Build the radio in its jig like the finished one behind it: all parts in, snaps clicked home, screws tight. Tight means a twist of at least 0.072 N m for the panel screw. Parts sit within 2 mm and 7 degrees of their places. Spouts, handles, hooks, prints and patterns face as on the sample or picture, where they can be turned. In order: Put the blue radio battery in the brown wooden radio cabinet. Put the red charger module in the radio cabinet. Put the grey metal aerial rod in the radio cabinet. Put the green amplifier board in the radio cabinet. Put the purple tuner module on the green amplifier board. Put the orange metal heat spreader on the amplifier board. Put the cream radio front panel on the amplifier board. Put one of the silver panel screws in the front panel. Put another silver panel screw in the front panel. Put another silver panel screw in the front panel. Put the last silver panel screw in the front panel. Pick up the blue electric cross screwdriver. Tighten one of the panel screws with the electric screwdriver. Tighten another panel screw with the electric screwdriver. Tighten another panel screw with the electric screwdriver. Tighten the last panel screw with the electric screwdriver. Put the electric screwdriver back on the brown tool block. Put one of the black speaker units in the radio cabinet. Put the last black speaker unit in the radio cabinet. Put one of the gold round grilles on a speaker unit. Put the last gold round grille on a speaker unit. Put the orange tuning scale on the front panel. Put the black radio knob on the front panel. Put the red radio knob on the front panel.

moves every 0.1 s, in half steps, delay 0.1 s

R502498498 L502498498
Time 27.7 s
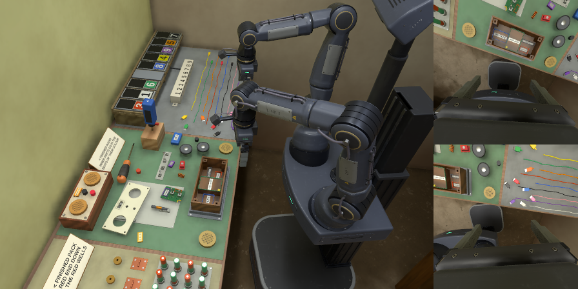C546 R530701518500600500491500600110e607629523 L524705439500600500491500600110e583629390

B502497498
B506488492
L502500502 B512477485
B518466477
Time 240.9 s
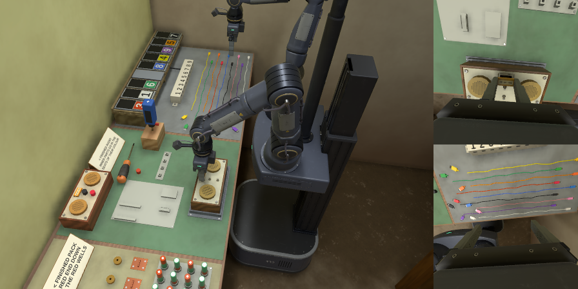C546 R523701595500600500517500599110e599629580 L492744445500600500515500599035e547632431

L502502498
L502506498
L502512498
L502514500
L502512500
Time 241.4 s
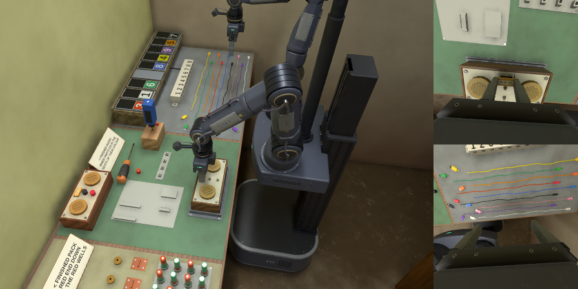C546 R523701595500600500517500599110e599629580 L492746445500600500515500599035e545632431

L502508500
L502506500
hold
hold
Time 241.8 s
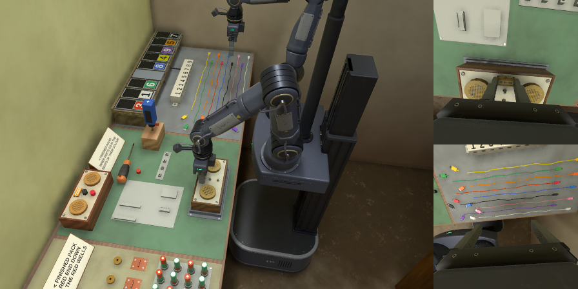C546 R523701595500600500517500599110e599629580 L492748445500600500515500599035e544632431

hold
L502508500
L502514500
L502518498
L502524498500500500500
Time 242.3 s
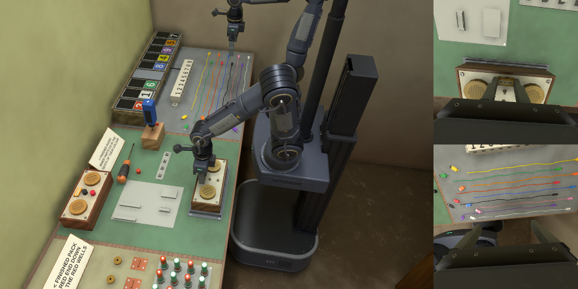C546 R523701595500600500517500599110e599629580 L492749445499600500515500599035e543632431

L502526498
L502528498
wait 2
L502518498
L502510498
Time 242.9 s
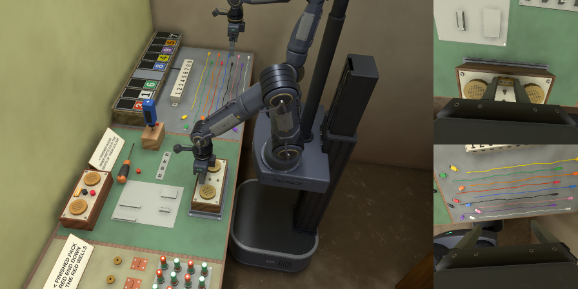C546 R524701595500600500517500599110e599629580 L492749445499600500515500599035e543633431

L502506498
L502502498
hold
hold
L502500500
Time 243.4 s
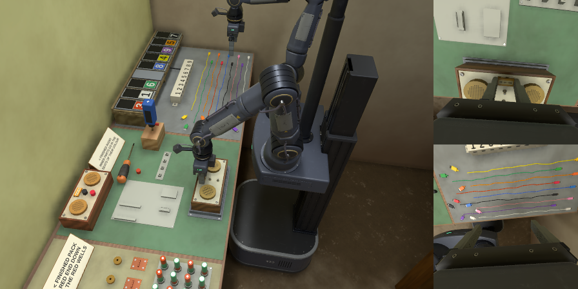C546 R523701595500600500517500599110e599629580 L492749445499600500515500599035e544633431

hold
hold
hold
L502500500500500500510
L502500498500500500507
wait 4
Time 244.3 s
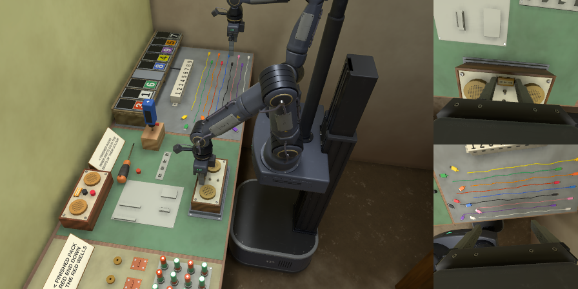C546 R523701595500600500517500599110e599629580 L492749445500600500515500599042e544632431

L500498500
L502484500
L502468502
L500462516
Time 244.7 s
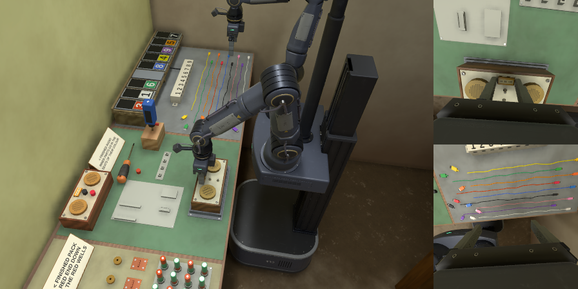C546 R523701595500600500517500599110e599629580 L492745445500600500515500599042e546632431

L497466534
L492476562
L490486585
L488498601
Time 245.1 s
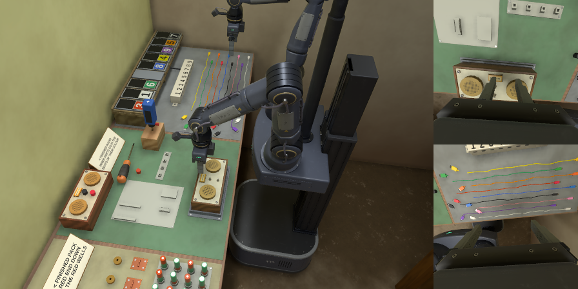C546 R523701595500600500517500599110e599629580 L490740457500600500515500599042e546631433

L488506603
L488510603
L488514601
L488518603
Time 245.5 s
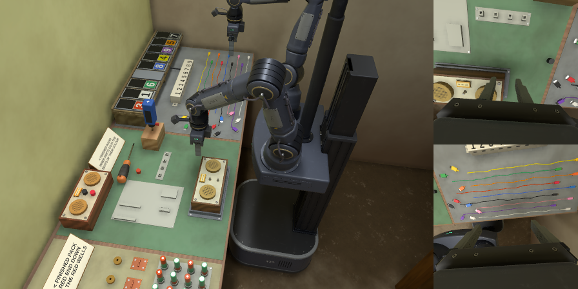C546 R523701595500600500517500599110e599629580 L487742480500600500515500599042e534633442

L488520601
L489522599502502500500
L489526595
L491526575
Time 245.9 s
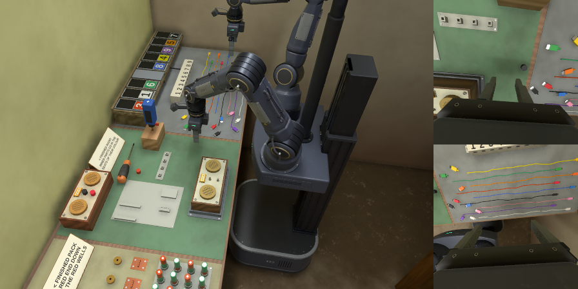C546 R523701595500600500517500599110e599629580 L485747501500600500516500599042e522637455

L493524556
L497520534
L498514518
L499510506
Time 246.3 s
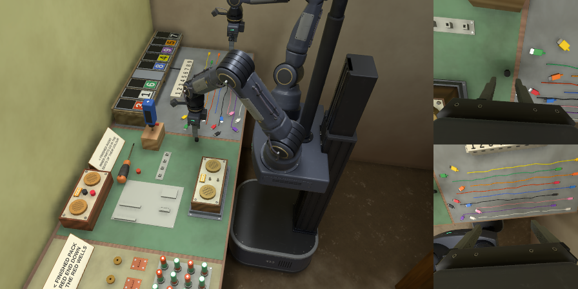C546 R523701595500600500517500599110e599629580 L484752510500600500516500599042e517640462

L500506502
hold
hold
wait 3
L502502498500500500490
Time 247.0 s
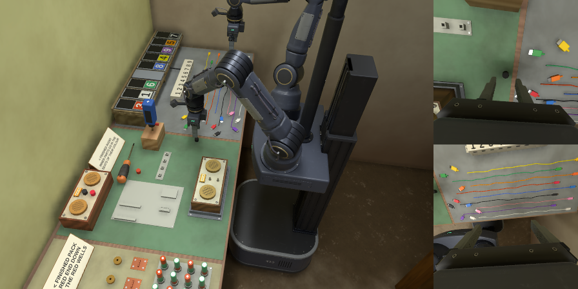C546 R523701595500600500517500599110e599629580 L483753510500600500516500599042e516641463

L502508498
L502526498
L502542498
L502542500
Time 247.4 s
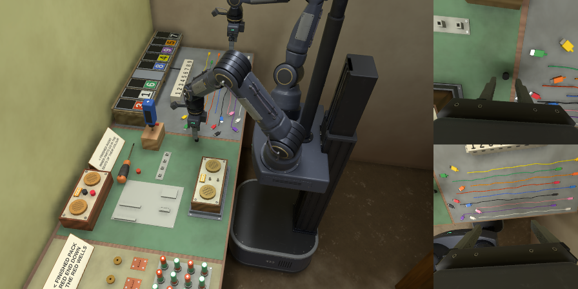C546 R523701595500600500517500599110e599629580 L483758510500600500516500599032e514643465

L502534500
L502524498
L502514498
L502508498
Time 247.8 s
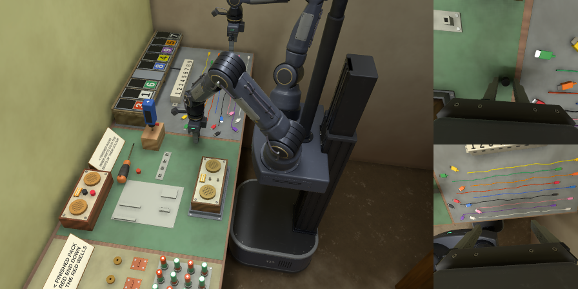C546 R523701595500600500517500599110e599629580 L483764510500600500516500599032e512645468

hold
L500500498
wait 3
L502498500500500500468
hold
hold
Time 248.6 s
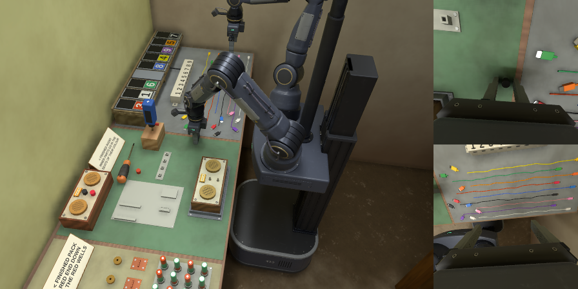C546 R523701595500600500517500599110e599629580 L483765510500600500516500599032e511646468

L502500498
hold
hold
L502496498
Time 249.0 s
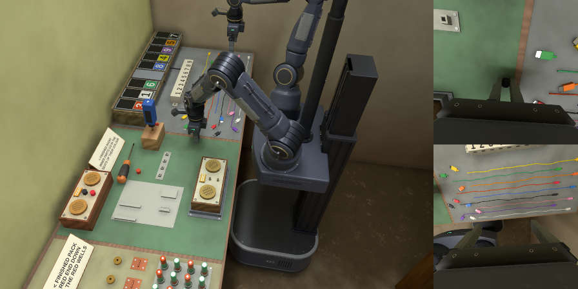C546 R523701595500600500517500599110e599629580 L483765510500600500516500599017e511646468

L502488498
L503472490
L506452474
L513442449
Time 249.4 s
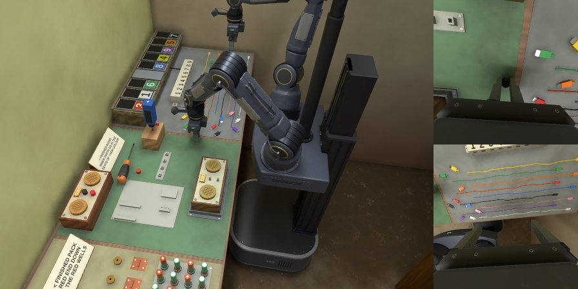C546 R523701595500600500517500599110e599629580 L484761509500600500516500599017e512644466

L519444425
L523452408
L524460400
L526468398
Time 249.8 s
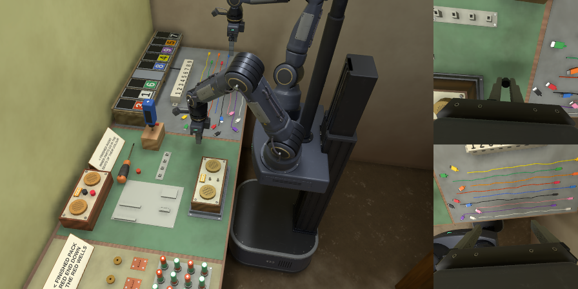C546 R523701595500600500517500599110e599629580 L488749490500600501516499599017e527635448

L526472396
L526476396
L526480394
L526484394498498500500
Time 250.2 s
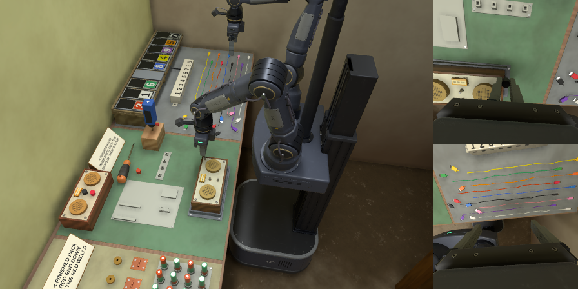C546 R523701595500600500517500599110e599629580 L493743468500600501516499599017e542632436

L526488396
L523494410
L519500429
L513504451
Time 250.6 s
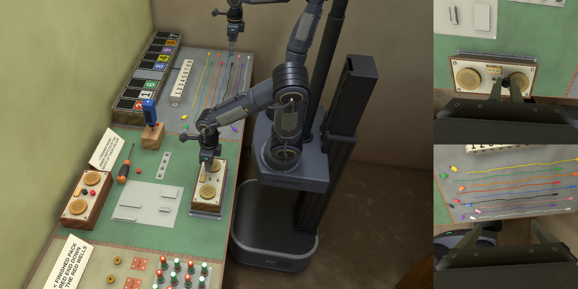C546 R523701595500600500517500599110e599629580 L498742448500600500515500599017e553630431

L507506471
L504506482
L503504492
L502504498
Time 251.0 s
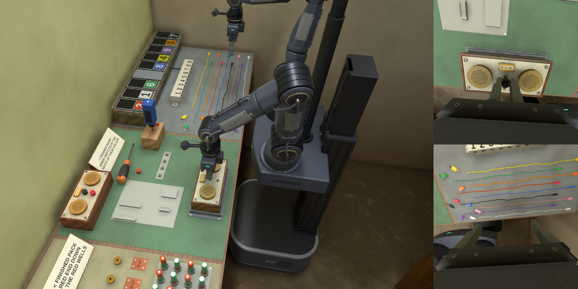C546 R523701595500600500517500599110e599629580 L499743444500600500515500599017e554630431

L502502500
hold
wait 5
L500502500
L500506500
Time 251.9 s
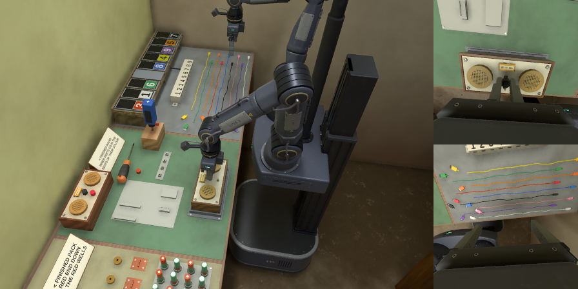C546 R523701595500600500517500599110e599629580 L499744444500600500515500599017e554630431

L502512500
L504514500
L502512498
L502510498
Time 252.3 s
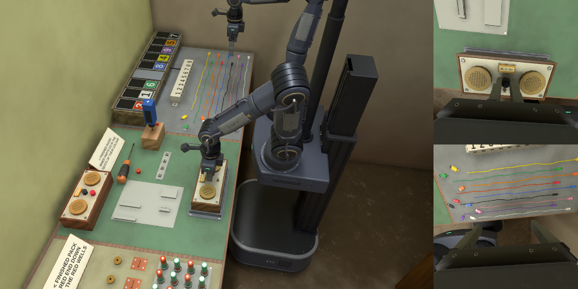C546 R523701595500600500517500599110e599629580 L499746444500600500515500599017e551631431

L502506500
L502504500
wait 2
L502510500
L502516500
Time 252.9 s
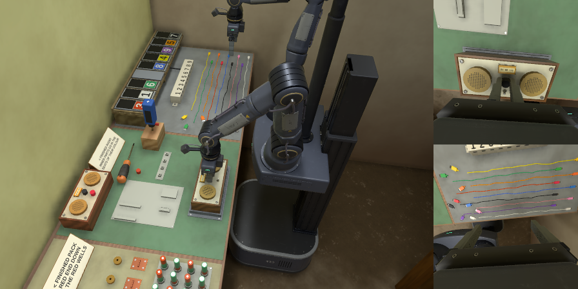C546 R523701595500600500517500599110e599629580 L499748444500600500515500599017e550631431

L502520500
L502522500500500498500
hold
hold
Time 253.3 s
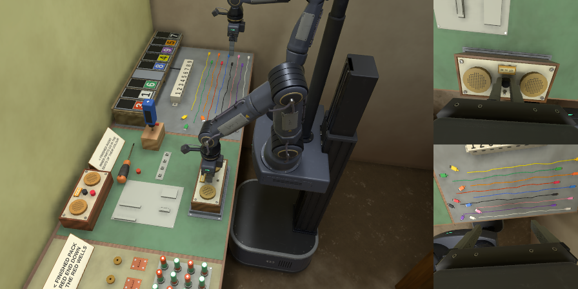C546 R524701595500600500517500599110e599629580 L499748444500600500515500599017e549631431

L502514500
L502508500
L502504500
L502502500
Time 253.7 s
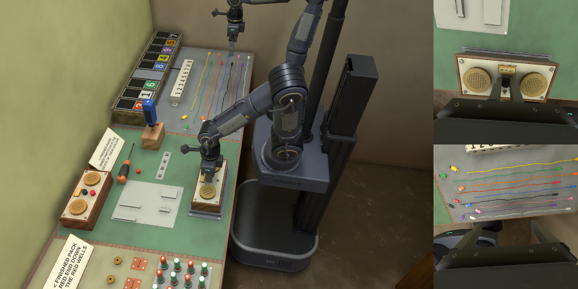C546 R523701595500600500517500599110e599629580 L499748444500600500515500599017e549631431

hold
hold
L502502500500500500515
hold
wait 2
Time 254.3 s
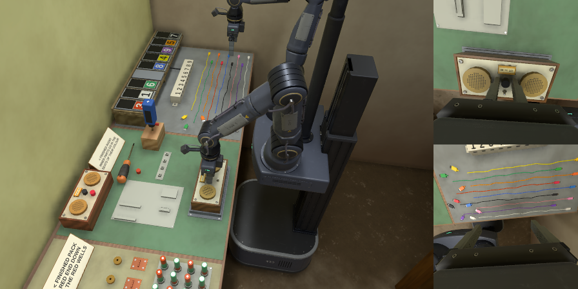C546 R523701595500600500517500599110e599629580 L499748444500600500515500599032e549631431

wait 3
L502496498
L502486498
L502470500
L492462503
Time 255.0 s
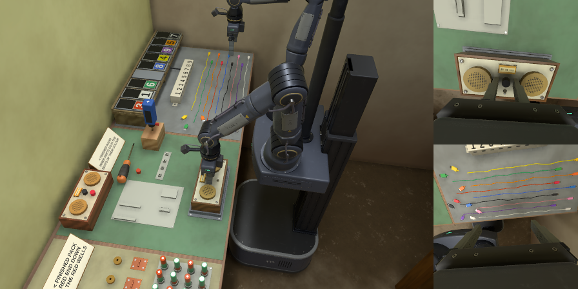C546 R523701595500600500517500599110e599629580 L499746444500600500515500599032e552631431

L475462508
L450474515
L426486521
L409496526
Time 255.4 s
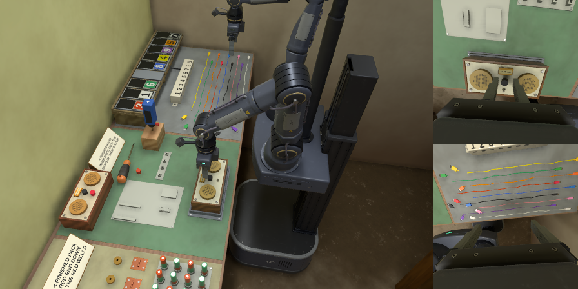C546 R523701595500600500517500599110e599629580 L493740445500600500515500599032e551631431

L405502529
L403506529
L405510527
L405512527
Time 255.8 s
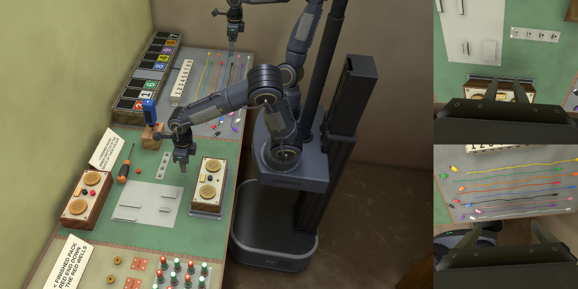C546 R523701595500600500517500599110e599629580 L473740451501600500515500599032e533635435

L405514527502502502500
L405516529
L405520527500500502500
L405524527
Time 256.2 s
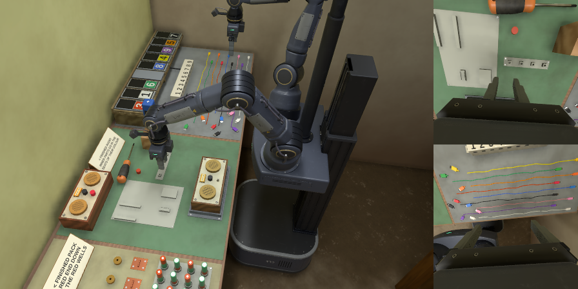C546 R523701595500600500517500599110e599629580 L452743457501600500516499599032e516644440

L409526526
L426524521
L444524517
L465520511
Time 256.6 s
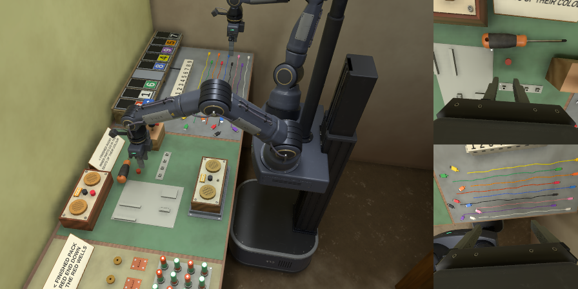C546 R523701595500600500517500599110e599629580 L431749464501600500516500599032e499659448

L482514504
L492508501
L498506500
L500504500
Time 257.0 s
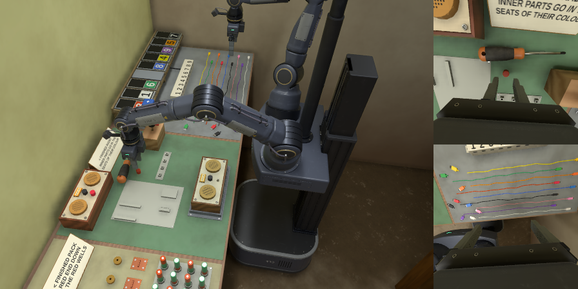C546 R523701595500600500517500599110e599629580 L427752465500600500516500599032e497662449

hold
hold
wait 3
L502500500
L502506500
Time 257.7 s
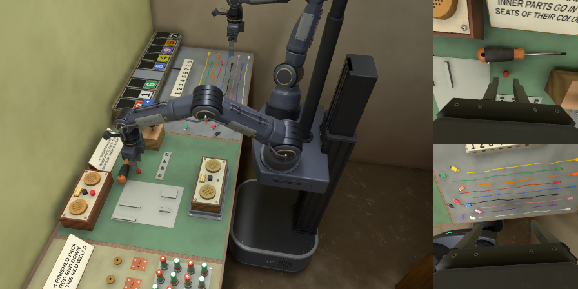C546 R523701595500600500517500599110e599629580 L427753465500600500516500599032e497662449

L502526498
L502544498
L502544500e484526495
L500532500
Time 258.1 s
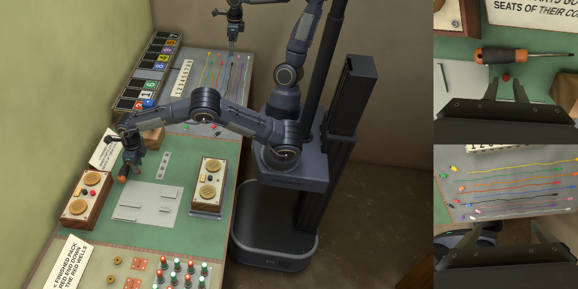C546 R523701595500600500517500599110e599629580 L427760465500600500516500599032e495664449

L500520500
L502514500
L502508500
hold
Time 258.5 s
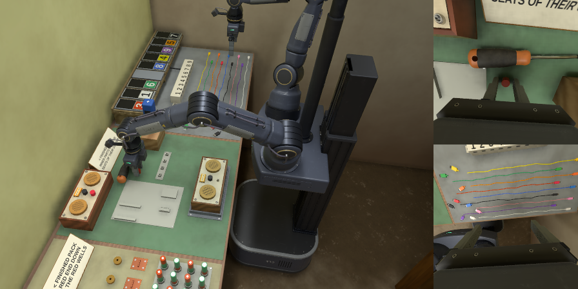C546 R523701595500600500517500599110e599629580 L427765465500600500516500599032e493668449

L502500498
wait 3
L500498500500500500468
hold
L502498500
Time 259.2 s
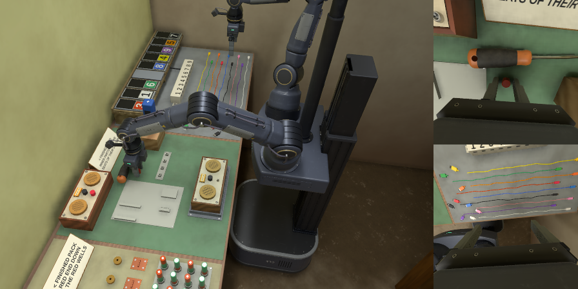C546 R523701595500600500517500599110e599629580 L427765465500600500516500599032e493668449

hold
hold
hold
hold
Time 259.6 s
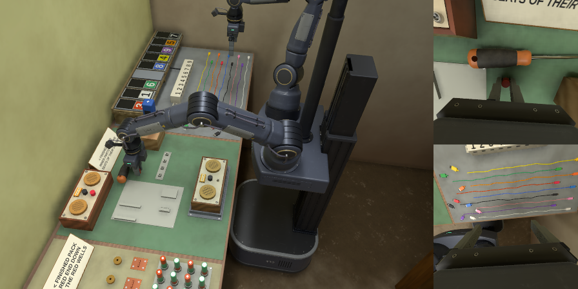C546 R523701595500600500517500599110e599629580 L427765465500600500516500599017e493668449

hold
L502494500
L502488500
L512472497
L529450491
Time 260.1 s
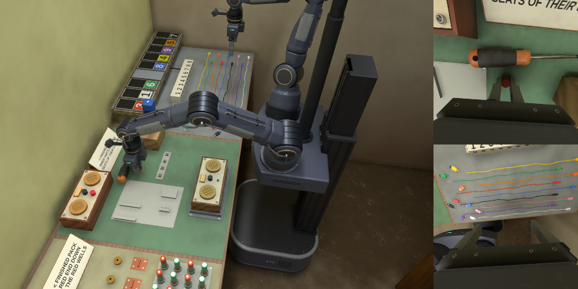C546 R523701595500600500517500599110e599629580 L427762465500600500516500599017e495666448

L554440485
L578444479
L597450473
L603458472
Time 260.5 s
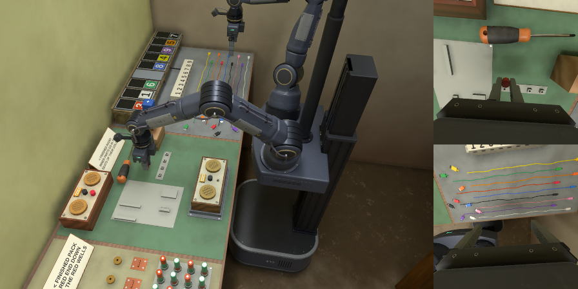C546 R523701595500600500517500599110e599629580 L442751460500600500515500599017e507651443

L605462472
L605468472
L605474472
L609476470
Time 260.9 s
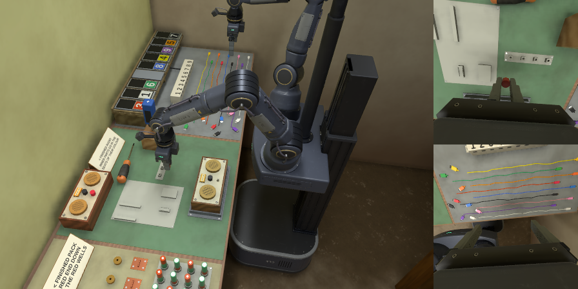C546 R523701595500600500517500599110e599629580 L465744454500600500516500599017e526638437

L609480470
L607484470
L607488470
L605492470
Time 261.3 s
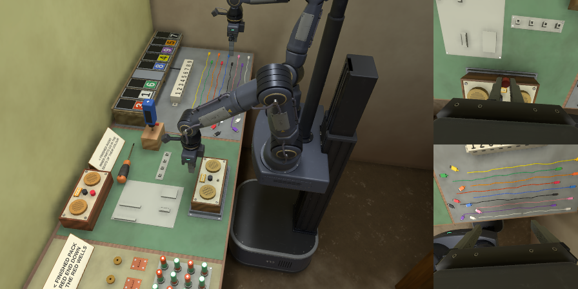C546 R523701595500600500517500599110e599629580 L485740449499600500516500599017e541633433

L595500473
L578508479
L553512487
L531514491
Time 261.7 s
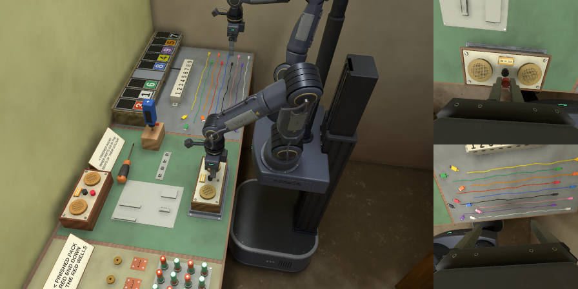C546 R523701595500600500517500599110e599629580 L505742443500600500516500599017e561630430

L515512495
L506508499
L502504498
hold
